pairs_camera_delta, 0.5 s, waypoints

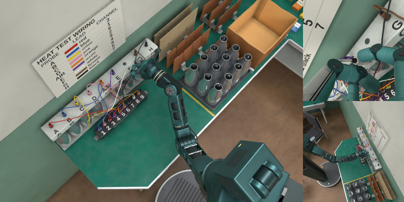R -83 -179 1359, -65 -35 68, 39 62 69, 23, tips 0 28 104, 14 8 138, -13 7 135. Base. Camera 1505, 1 -39 -92

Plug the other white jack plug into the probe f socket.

position x=-50 y=-26 z=+47 rotation rx=+1.7 ry=+0.1 rz=+2.8 grip=-14 thumb thumb_x=+0 thumb_y=+1 thumb_z=+0 index index_x=-12 index_y=-6 index_z=-9 middle middle_x=+8 middle_y=-5 middle_z=-6 | base forward=+0 left=+0 turn_left=+0.0
